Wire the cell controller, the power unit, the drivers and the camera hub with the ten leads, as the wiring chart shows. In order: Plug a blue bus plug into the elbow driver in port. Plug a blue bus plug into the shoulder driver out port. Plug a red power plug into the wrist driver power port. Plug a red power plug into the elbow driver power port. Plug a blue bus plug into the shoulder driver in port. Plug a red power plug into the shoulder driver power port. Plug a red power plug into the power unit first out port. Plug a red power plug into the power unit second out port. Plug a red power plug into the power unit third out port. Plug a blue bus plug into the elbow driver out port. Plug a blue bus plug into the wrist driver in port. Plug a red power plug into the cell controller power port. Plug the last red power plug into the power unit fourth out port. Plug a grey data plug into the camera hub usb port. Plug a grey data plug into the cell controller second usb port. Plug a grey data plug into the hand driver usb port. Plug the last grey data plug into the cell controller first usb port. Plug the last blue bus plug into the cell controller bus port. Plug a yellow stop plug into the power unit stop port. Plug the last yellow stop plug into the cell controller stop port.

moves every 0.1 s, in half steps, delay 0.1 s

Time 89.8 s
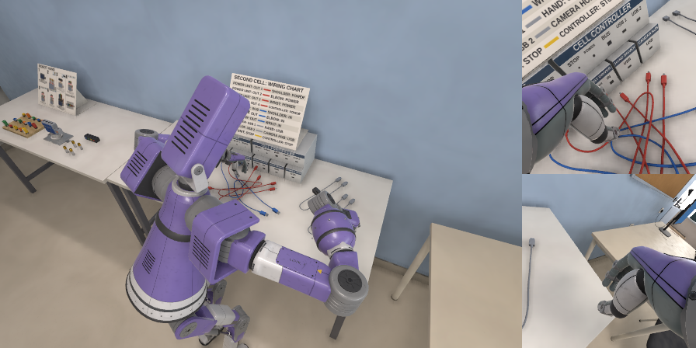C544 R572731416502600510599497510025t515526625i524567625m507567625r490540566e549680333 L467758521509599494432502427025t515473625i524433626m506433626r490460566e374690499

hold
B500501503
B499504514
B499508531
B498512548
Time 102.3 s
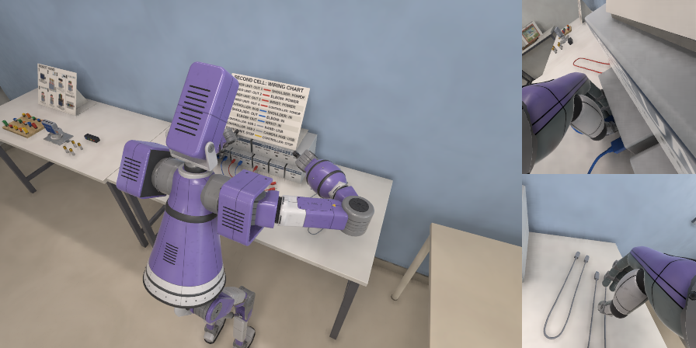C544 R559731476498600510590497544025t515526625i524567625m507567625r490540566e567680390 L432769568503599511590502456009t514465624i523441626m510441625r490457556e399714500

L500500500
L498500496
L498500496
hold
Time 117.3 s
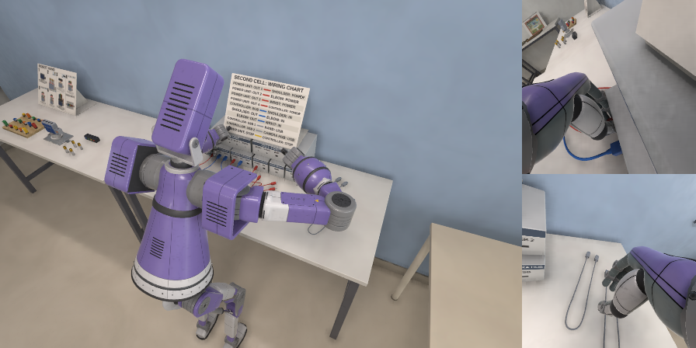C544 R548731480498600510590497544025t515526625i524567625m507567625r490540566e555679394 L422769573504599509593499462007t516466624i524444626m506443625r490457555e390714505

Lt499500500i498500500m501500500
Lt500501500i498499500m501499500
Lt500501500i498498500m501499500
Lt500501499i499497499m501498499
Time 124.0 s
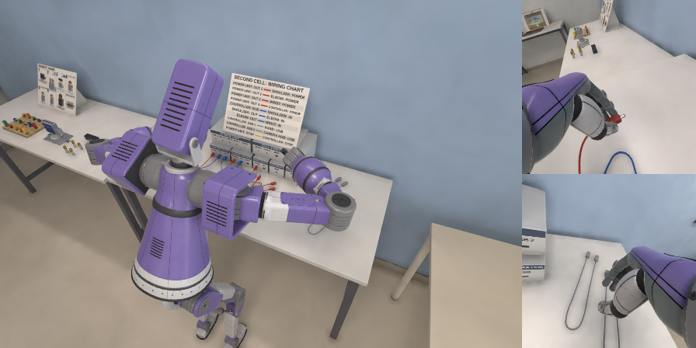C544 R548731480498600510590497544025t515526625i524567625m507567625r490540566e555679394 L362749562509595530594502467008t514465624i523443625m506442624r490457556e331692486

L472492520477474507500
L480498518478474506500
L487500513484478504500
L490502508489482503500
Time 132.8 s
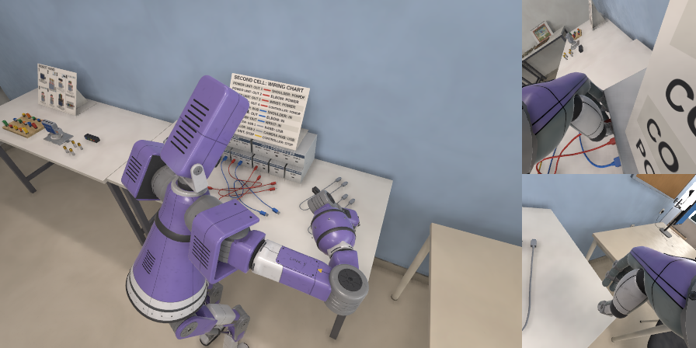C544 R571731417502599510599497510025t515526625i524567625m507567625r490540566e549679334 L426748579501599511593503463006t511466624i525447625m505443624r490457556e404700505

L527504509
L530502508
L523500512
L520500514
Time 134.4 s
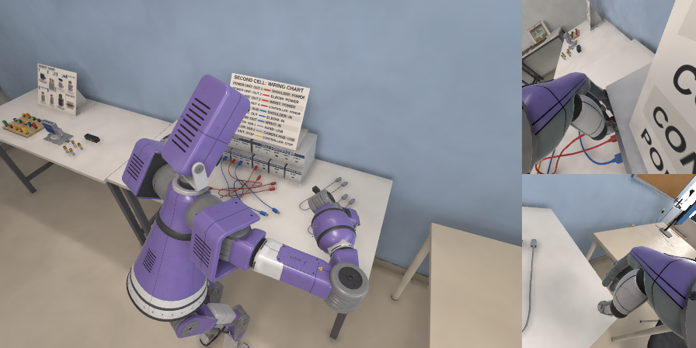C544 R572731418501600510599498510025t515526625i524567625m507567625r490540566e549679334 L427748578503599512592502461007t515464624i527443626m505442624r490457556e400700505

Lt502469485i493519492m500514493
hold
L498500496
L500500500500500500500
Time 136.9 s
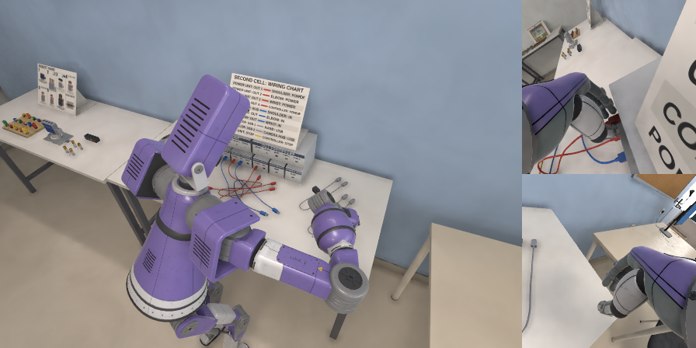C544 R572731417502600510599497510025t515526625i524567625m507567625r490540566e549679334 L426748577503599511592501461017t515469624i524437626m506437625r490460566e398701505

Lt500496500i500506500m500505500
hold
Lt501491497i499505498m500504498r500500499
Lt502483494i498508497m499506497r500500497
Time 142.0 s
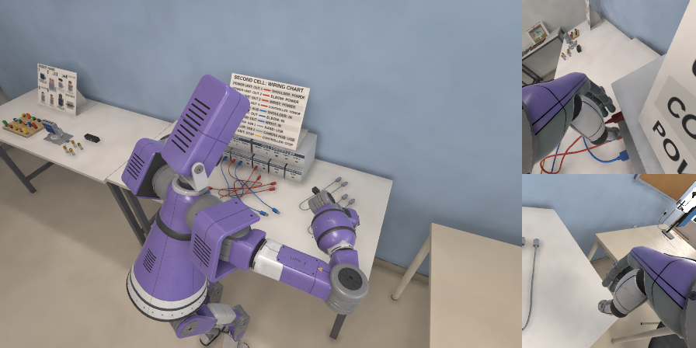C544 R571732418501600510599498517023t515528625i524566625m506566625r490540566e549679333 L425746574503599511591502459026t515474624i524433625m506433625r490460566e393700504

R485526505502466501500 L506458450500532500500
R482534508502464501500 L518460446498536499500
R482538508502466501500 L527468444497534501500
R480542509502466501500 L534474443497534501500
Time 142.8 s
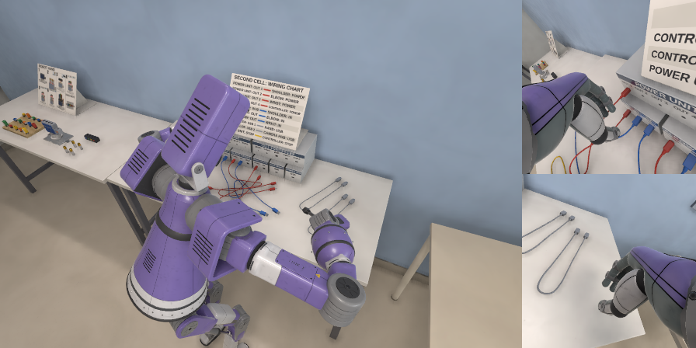C544 R563748421495599509578498562023t515528625i524566625m506566625r490540566e546682328 L436732551507599508561502421025t515473624i524433625m506433625r490460566e378694501

R480540509502466501500 L552492447498536499500
R484534507502466501500 L554496448498536499500
R488528504502468501500 L555496451498536499500
R491522504500474500500 L553498455500534500500
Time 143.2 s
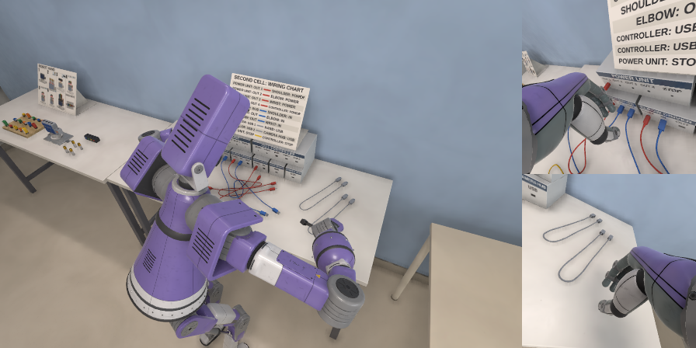C544 R559756423493599508560498580023t515528625i524566625m506566625r490540566e546683328 L448731540508599506538502407025t515473624i524433625m506433625r490460566e380695501

R496514502500482500500 L550500460500534500500
R499506502 L546500462500536500500
R500502500500498500500 L540500468498536499500
L533502473498536499500
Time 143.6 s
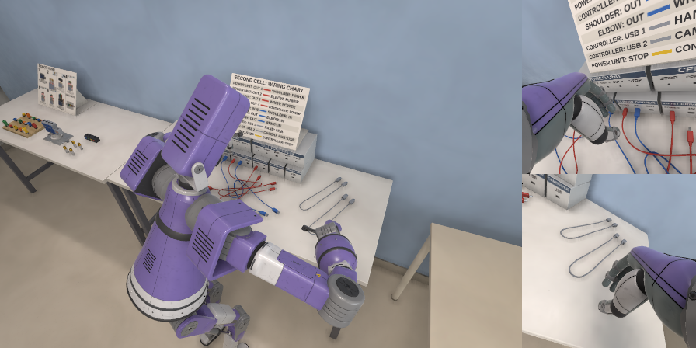C544 R559759423492599507551498586023t515528625i524566625m506566625r490540566e546684329 L458731531509599504513503401025t515473624i524433625m506433625r490460566e382697501

L526502480500534500500
L517502487500526500500
L511502493500518500500
hold
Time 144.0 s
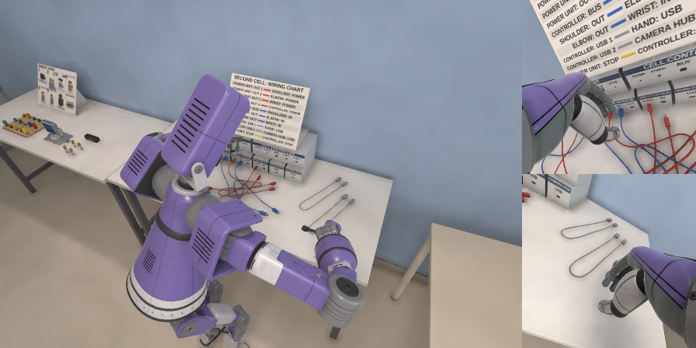C544 R558759423492599507551498586023t515528625i524566625m506566625r490540566e546684329 L463731527510600501490502400025t515473624i524433625m507433625r490460566e381696501

hold
hold
B500501500
B500503501
B499506503
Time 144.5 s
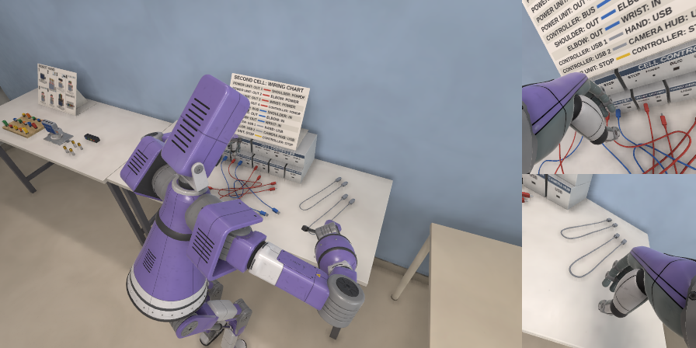C544 R558759423492599507551498586023t515528625i524566625m506566625r490540566e546684329 L463731527510600501488502401025t515473624i524433625m507433625r490460566e380696501

B498510504
B497513506
B497516507
B497518508
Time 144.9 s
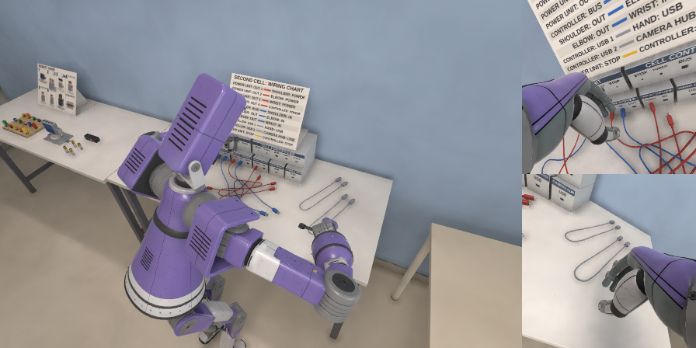C544 R554759427492599507550498587023t515528625i524566625m506566625r490540566e542684334 L458731530510600501490502401025t515473624i524433625m507433625r490460566e374696503

L500500500 B496521509
B495524511
B495527512
B495528513
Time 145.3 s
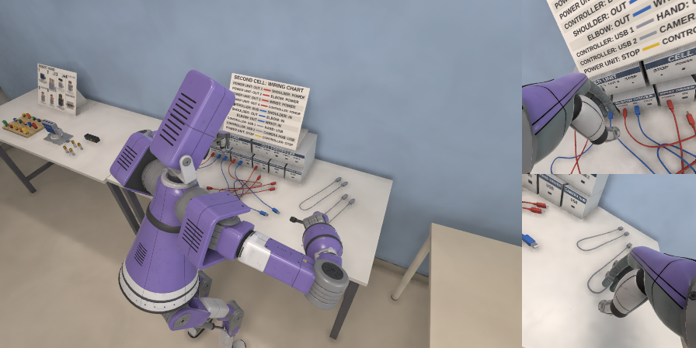C544 R545759436491599507547498588023t515528625i524566625m506566625r490540566e536684343 L446731536510600502493502400025t515473624i524433625m507433625r490460566e362696507

B494531514
B493532515
B493535515
B493536516
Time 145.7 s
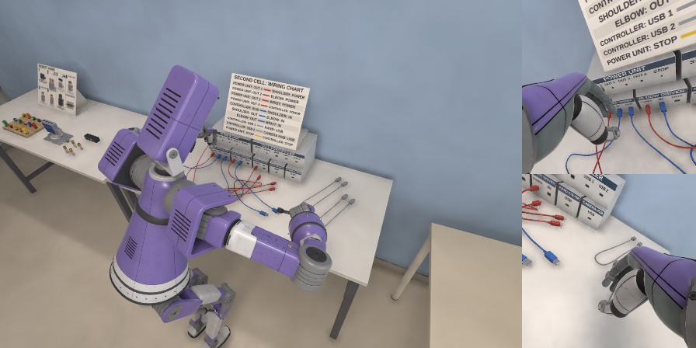C544 R532759449491599507543498590023t515528625i524566625m506566625r490540566e526684355 L428731544510600502497502400025t515473624i524433625m507433625r490460566e346696512

B493537517
B493537517
B492538517
B492540518
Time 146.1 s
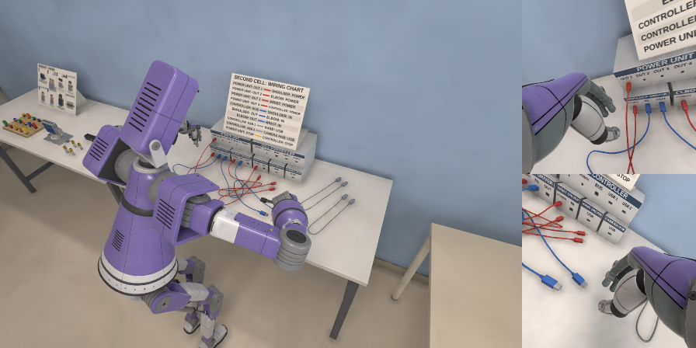C544 R515759463491599506539498592023t515528625i524566625m506566625r490540566e514684369 L407731553510600503502502400025t515473624i524433625m507433625r490460566e326696516

B492540518
B492540518
B492540518
B492539518
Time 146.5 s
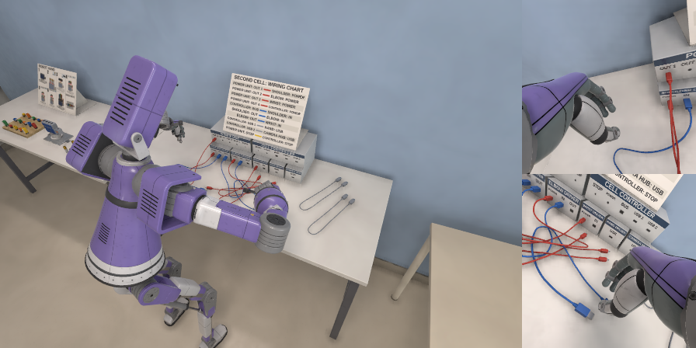C544 R496759477491599506534498594023t515528625i524566625m506566625r490540566e500684383 L383731561509600503507502400025t515473624i524433625m507433625r490460566e304696520

B492539517
B492539517
B493538517
B493536517
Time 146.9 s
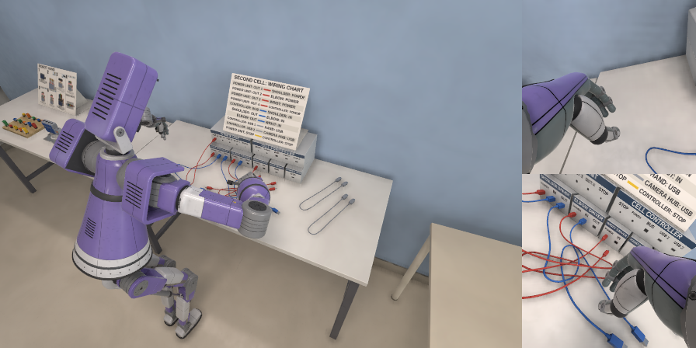C544 R478759489490599505529498596023t515528625i524566625m506566625r490540566e486684396 L361731567509600504513502401025t515473624i524433625m507433625r490460566e284696522

B493534516
B494532514
B494532514
B494530513
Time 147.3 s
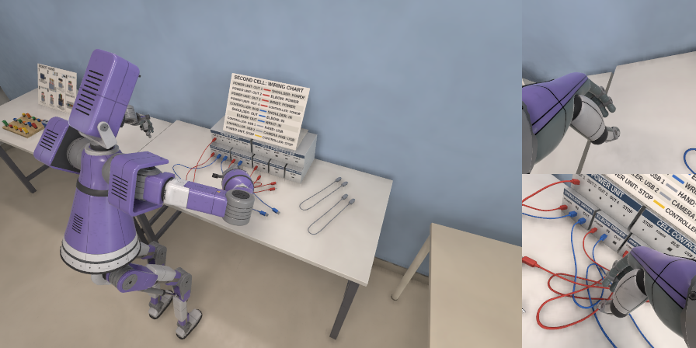C544 R461759499490599505525498597023t515528625i524566625m506566625r490540566e474684406 L341731572509600504517502402025t515473624i524433625m507433625r490460566e266696524

B494527512
B495524511
B496522510
B497519509
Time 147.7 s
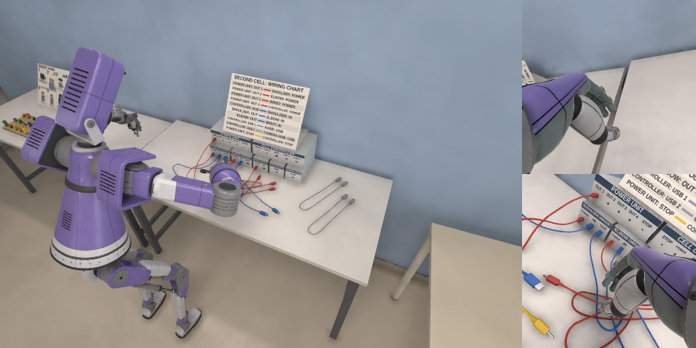C544 R447759506490599504521498598023t515528625i524566625m506566625r490540566e465684413 L324731575509599504521502402025t515473624i524433625m506433625r490460566e253696524

B497517507
B498513506
B498510505
B498507504
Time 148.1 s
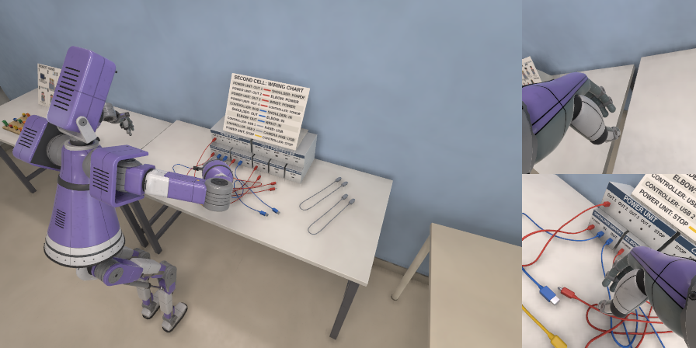C544 R440759511490599504519498598023t515528625i524566625m506566625r490540566e459684418 L315731577509599505523502403025t515473624i524433625m507433625r490460566e246696524

B499505502
hold
hold
hold
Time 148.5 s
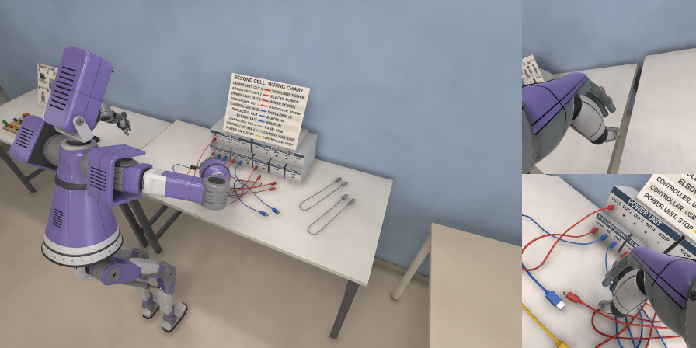C544 R437759512490599504518498598023t515528625i524566625m506566625r490540566e458684418 L313731577509600505523502403025t515473624i524433625m507433625r490460566e244696524

hold
hold
hold
hold
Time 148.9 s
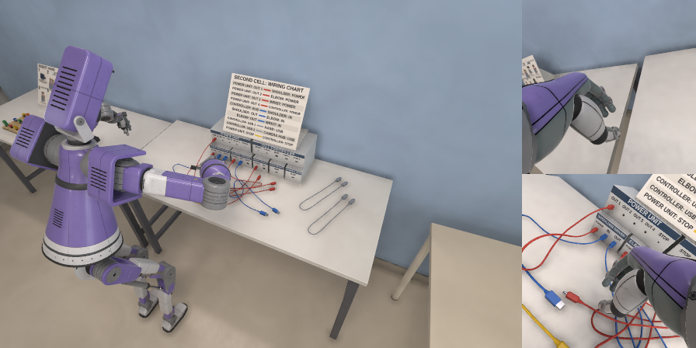C544 R438759511490599504518498598023t515528625i524566625m506566625r490540566e458684418 L313731577509600505523502403025t515473624i524433625m507433625r490460566e244696524

hold
R479512504500504500500
R459528506500506500500
R452546506500506500500
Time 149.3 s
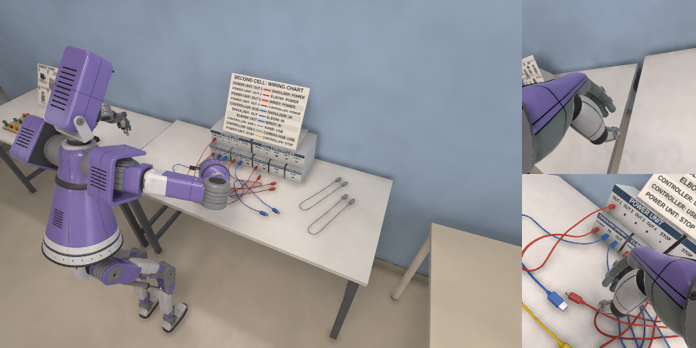C544 R434761512490599504521498598023t515528625i524566625m506566625r490540566e458686420 L313731577509600505523502403025t515473624i524433625m507433625r490460566e244696524

R461558507500506500500
R474564505
R482562503
R490538501
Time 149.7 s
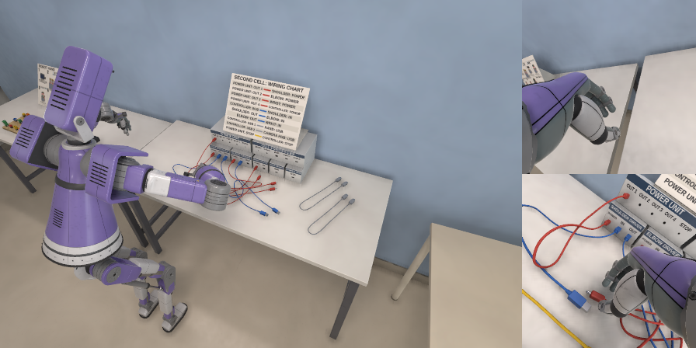C544 R427774513490599504523498597023t515528625i524566625m506566625r490540566e456695425 L313731577509600505523502403025t515473624i524433625m507433625r490460566e244696524

hold
R501502498
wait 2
Rt500505500i500496500m500496500
hold
Rt500506500m500496500
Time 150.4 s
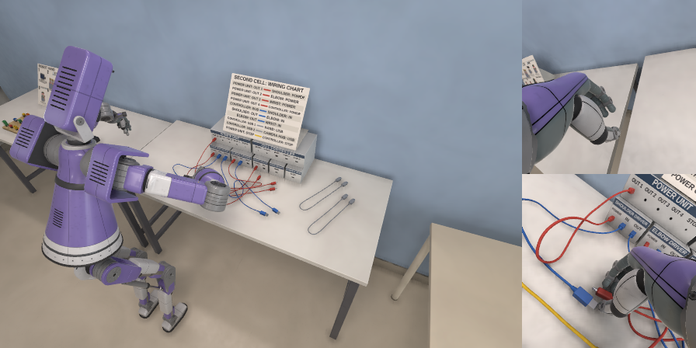C544 R427775513490599504523498597020t515529625i524564625m506564625r490540566e456696426 L313731577509600505523502403025t515473624i524433625m507433625r490460566e244696524

Rt500506499i500496500m500496500
Ri500496500m500496500
Rt500505500m500496501
Rt500499500i500499500m500501500
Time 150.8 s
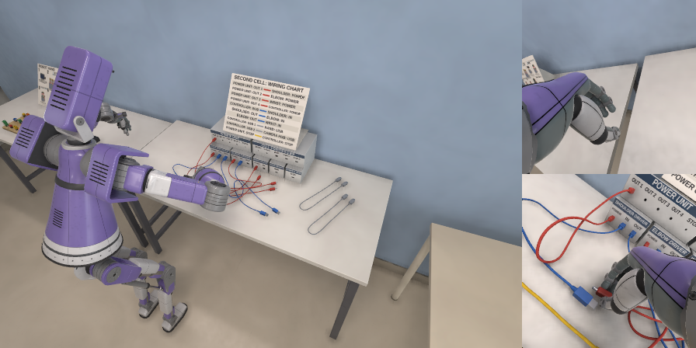C544 R427776513490599505523498597011t515534624i524560625m506560625r490540566e456696426 L313731577509600505523502403025t515473624i524433625m507433625r490460566e244696524

Rt501508498i499497499m500498499r500500499
Rt502516494i499494498m500494497r500500497
Rt502522491i498491496m500490495
Rt502520492i498490496r500500497
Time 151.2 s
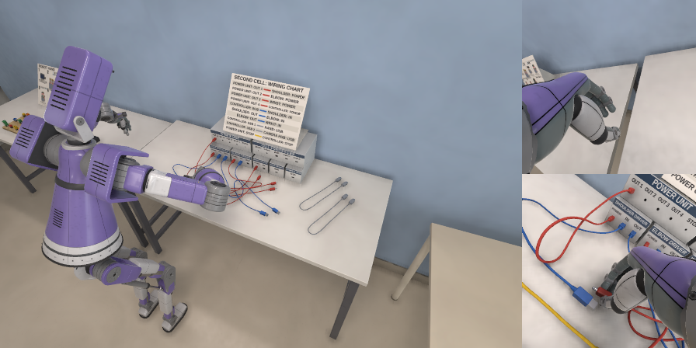C544 R427776513490599505523498597008t515536624i524560625m506559625r490540565e456696426 L313731577509600505523502403025t515473624i524433625m507433625r490460566e244696524

Ri498489496r500500497
Rm499490496
Rr500500497
Rr500500497
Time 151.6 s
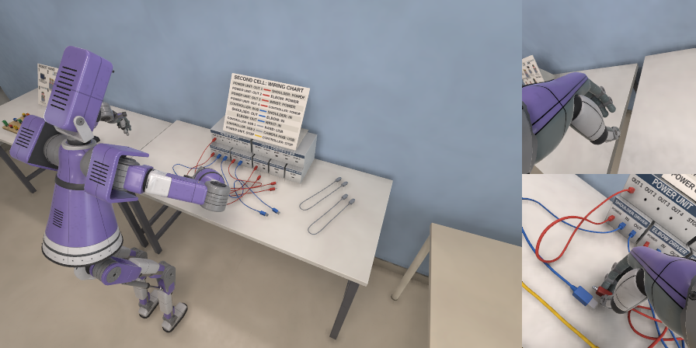C544 R427776513490599504523498597008t515537624i523559625m507559624r490540561e456696426 L313731577509600505523502403025t515473624i524433625m507433625r490460566e244696524

hold
Rr500501497
hold
R502496501500502500500
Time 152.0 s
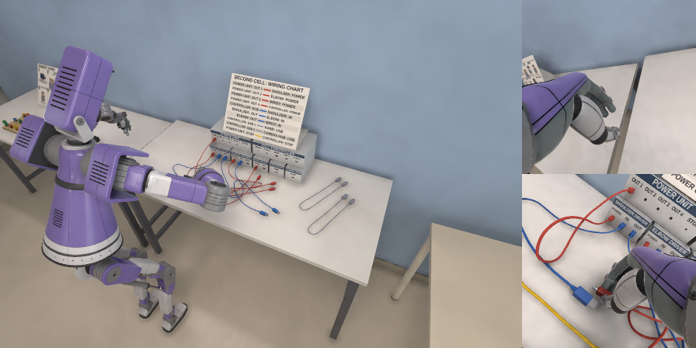C544 R427776513490599504523498597008t515536624i523559625m507559624r490541558e456696426 L313731577509600505523502403025t515473624i524433625m507433625r490460566e244696524

R504486500500506500500r500501499
R510472503500514500500
R516460507500526500500
R526454511500534500500r500501499
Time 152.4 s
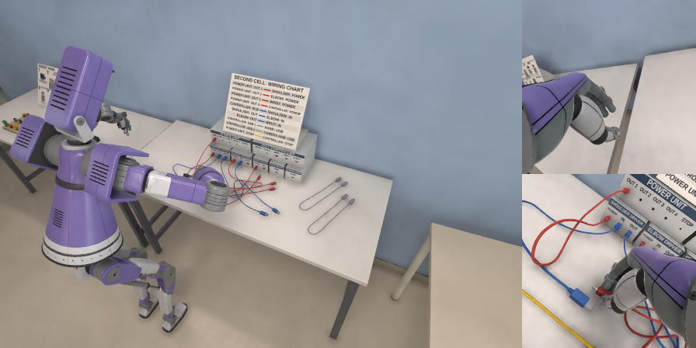C544 R428772513490599505531498595008t515536624i523559625m506559625r490542556e456695425 L313731577509600505523502403025t515473624i524433625m507433625r490460566e244696524

R531456514500536500500
R536458514500536500500e504488512
R537460515500536500500e505488515
R544460517500538500500
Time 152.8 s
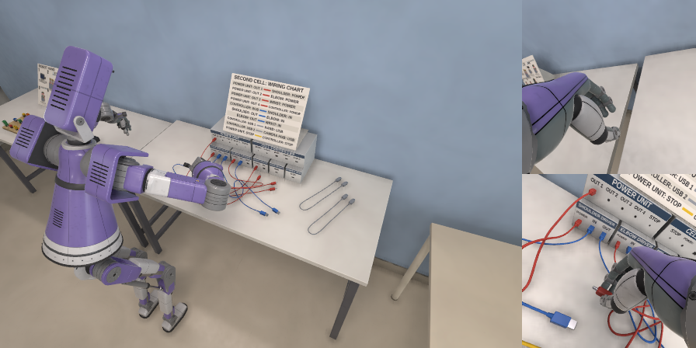C544 R435762516492599508554498584008t515536624i523559625m506559625r490543556e457692426 L313731577509600505523502403025t515473624i524433625m507433625r490460566e244696524

R547462519500536500500
R548462517500536500500
R549464515500536500500
R551468512499536497500
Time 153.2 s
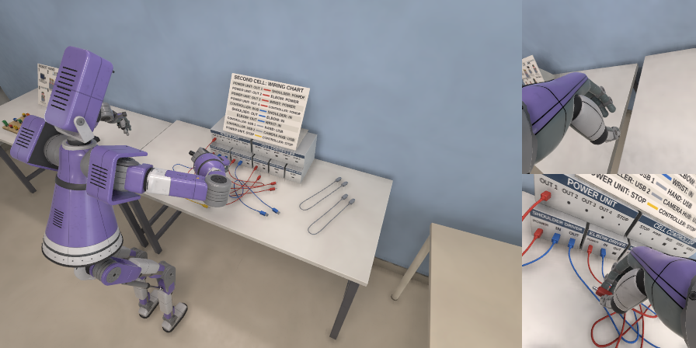C544 R445754520493599510575498566007t515536624i523559625m506559625r490543556e457691430 L313731577509600505523502403025t515473624i524433625m507433625r490460566e244696524

R551470507498538499500
R549472504500536500500
R548474498501536498500
R545480492501536498500
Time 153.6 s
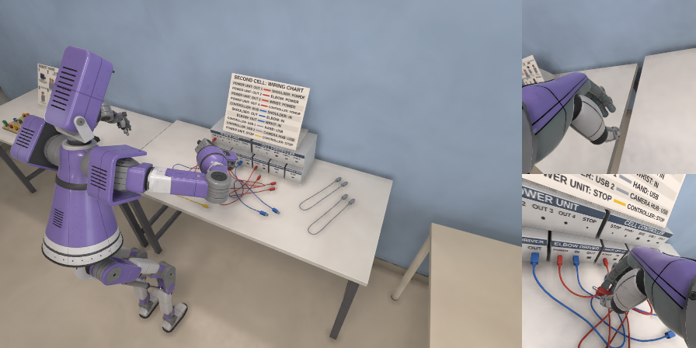C544 R456748521497599511590498543007t515536624i523559625m506559625r490543556e457691433 L313731577509600505523502403025t515473624i524433625m507433625r490460566e244696524

R544482489500536500500e500492512
R541486485500536500500e501490510
R538488479498536499500
R536494470498536499500
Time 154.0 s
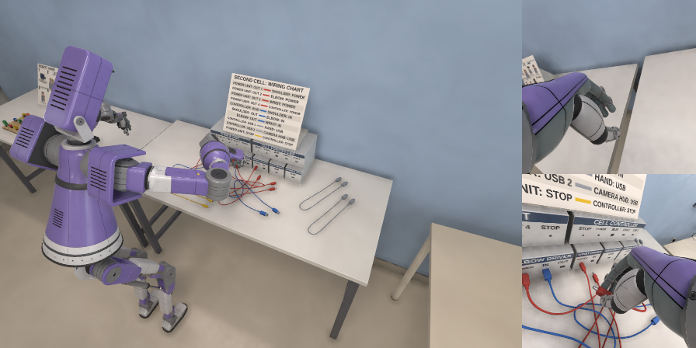C544 R466744518500599512598498518007t515536624i523559625m506559625r490543556e457689435 L313731577509600505523502403025t515473624i524433625m507433625r490460566e244696524

R533494468500536500500
R530500462500538500500
R526502460498536499500
R522504459498536499500
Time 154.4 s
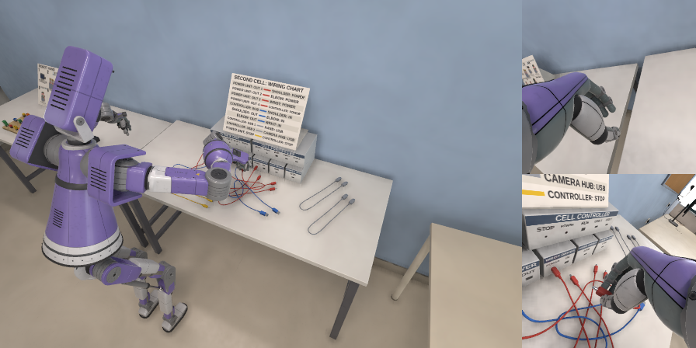C544 R473743511503599511600498490007t515536624i523559625m506559625r490543556e457689433 L313731577509600505523502403025t515473624i524433625m507433625r490460566e244696524

R518506457500536500500
R518506455500538500500
R517508456500536500500
R515510460498536499500
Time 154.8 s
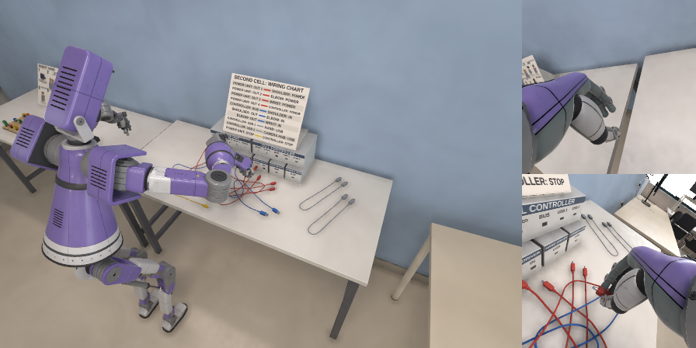C544 R477745502506599510593498464007t515536624i523559625m506559625r490543556e457690431 L313731577509600505523502403025t515473624i524433625m507433625r490460566e244696524

R510510464498536499500
R507508469500536500500t501519493i499490497e500500504
R507508472500536500500
R507508476500532500500
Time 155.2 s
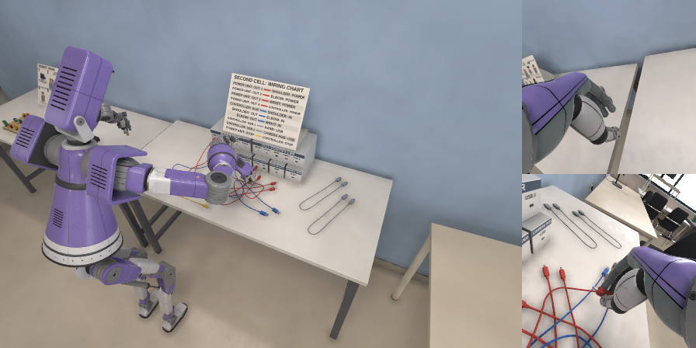C544 R479747494509599508580498441008t515536624i524559625m506559625r490543556e457690431 L313731577509600505523502403025t515473624i524433625m507433625r490460566e244696524

R502510485499526502500
R502504492498516499500
R501502498498506499500
hold
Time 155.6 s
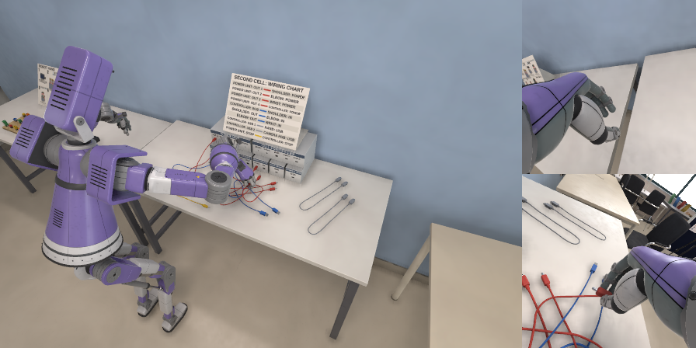C544 R480748491510599506570498428008t515536624i524559625m506559625r490543556e457692433 L313731577509600505523502403025t515473624i524433625m507433625r490460566e244696524

hold
hold
B500502504
B501507514
B502515529
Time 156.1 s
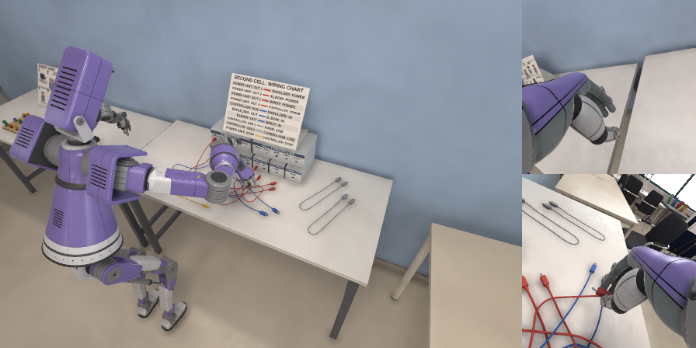C544 R479748493510599506570498429008t515536624i524559625m506559625r490543556e456692435 L312731577509600505524503403025t515473624i524433625m507433625r490460566e242696523

B502523543
B502529554
B502531560
B502532562
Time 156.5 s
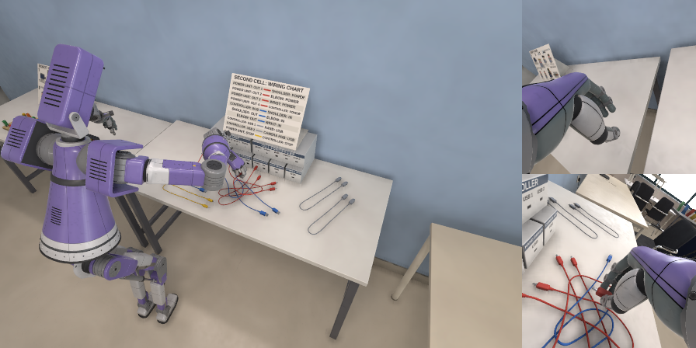C544 R462748517509599507579498439008t515536624i524559625m506559625r490543556e445692459 L284731578508600506537502407025t515473624i524433625m507433625r490460566e220696514

B502531560
B502527552
R501500498 B502522543
B502515530
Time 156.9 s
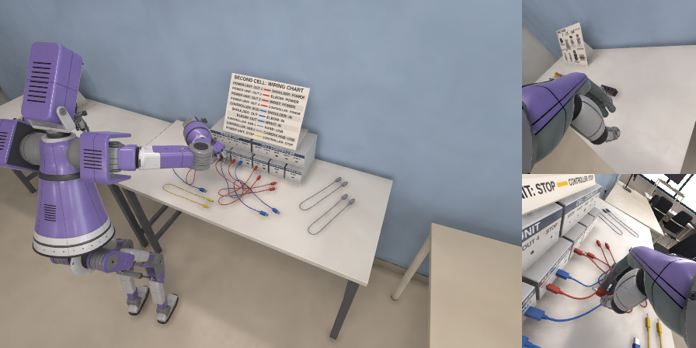C544 R435748543508599508588497453008t515536624i524559625m507559625r490543556e430692482 L250731574507599507552502414025t515473624i524433625m507433625r490460566e199696501

B501507514
hold
hold
hold
